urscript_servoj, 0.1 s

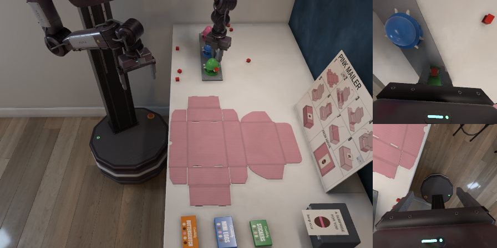R joints 3 -2 -36 110 -1 -113 37, 375 1 985, 0 0 -100, 0 -100 0, 110. L joints 4 89 -52 107 -43 -14 42, 269 442 860, 0 0 -100, 86 50 0, 25. Torso joints 869. Base. Camera 1199 -263 1698, -57 33 -75, 50 86 -1
servoj([0.0451, -0.0410, -0.6301, 1.9146, -0.0176, -1.9750, 0.6473]) # right
rq_move(0) # right
servoj([0.0656, 1.5489, -0.9036, 1.8614, -0.7574, -0.2381, 0.7262]) # left
rq_move(197) # left
set_torso([0.869])
set_base([0.000, 0.000, 0.0000])

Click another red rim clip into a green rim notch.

servoj([0.0445, -0.0410, -0.6287, 1.9149, -0.0176, -1.9746, 0.6459]) # right
servoj([0.0644, 1.5497, -0.9045, 1.8655, -0.7577, -0.2417, 0.7287]) # left
rq_move(186) # left
